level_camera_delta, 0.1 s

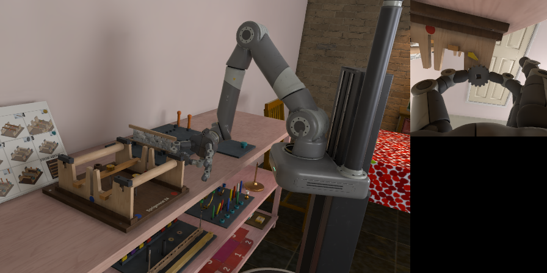R -37 434 1076, -51 17 -84, 86 14 -49, 41, tips 0 -33 158, 30 95 176, 0 31 160, -30 95 176. Base. Camera 543, 3 30 95, 100 -9 0

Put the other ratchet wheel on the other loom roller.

R498500499500500500485t500511496i500501500m500483494r500501499
